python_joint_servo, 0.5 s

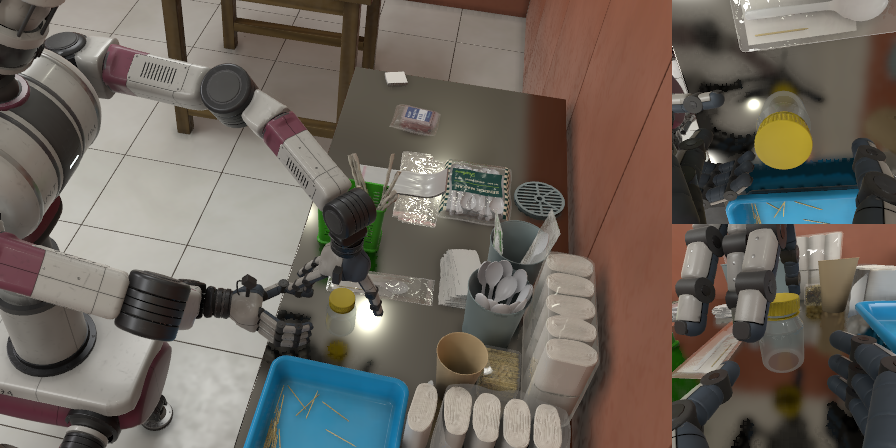R joints 90 1 40 96 -10 91 48, 615 14 42, 98 17 -10, 17 -99 0, 81, tips 0 -50 145, 23 49 147, 0 49 146, -23 48 146. L joints 104 -3 56 42 -60 -73 -151, 686 28 92, 0 0 -100, 99 -16 0, 126, tips 0 74 146, 23 -96 135, 0 -73 147, -23 -99 132. Torso joints 182. Camera 802 -919 1272, -10 69 -72, 98 19 5
right.servo_j([1.563, 0.022, 0.692, 1.681, -0.178, 1.593, 0.846])
right.gripper.move(0.081)
right.move_thumb(0.000, -0.050, 0.145)
right.move_index(0.023, 0.049, 0.147)
right.move_middle(0.000, 0.049, 0.146)
right.move_ring(-0.023, 0.048, 0.146)
left.servo_j([1.821, -0.052, 0.983, 0.731, -1.044, -1.274, -2.633])
left.gripper.move(0.126)
left.move_thumb(0.000, 0.074, 0.146)
left.move_index(0.023, -0.096, 0.135)
left.move_middle(0.000, -0.073, 0.147)
left.move_ring(-0.023, -0.099, 0.132)
torso.move(0.182)

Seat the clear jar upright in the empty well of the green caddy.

right.servo_j([1.690, 0.117, 0.694, 1.862, -0.140, 1.539, 0.820])
right.gripper.move(0.082)
right.move_index(0.023, 0.049, 0.146)
right.move_ring(-0.023, 0.049, 0.146)
left.servo_j([1.822, -0.075, 0.962, 0.701, -1.026, -1.292, -2.506])
left.gripper.move(0.104)
left.move_thumb(0.000, 0.060, 0.144)
left.move_index(0.023, -0.102, 0.129)
left.move_middle(0.000, -0.059, 0.146)
left.move_ring(-0.023, -0.103, 0.130)
